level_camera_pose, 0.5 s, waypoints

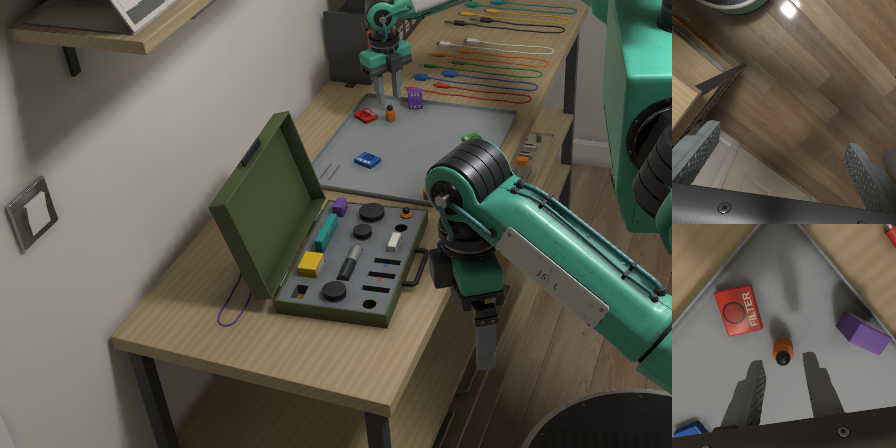R 17 1048 1932, 1 100 0, 84 0 54, 34. L 86 774 840, 1 100 0, 14 0 -99, 110. Base. Camera 1118, -6 59 81, 99 10 0
R504762733501600500584500554034 L521694460501600500514500401110 B500500500

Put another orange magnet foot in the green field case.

R504771733500600499584500554034
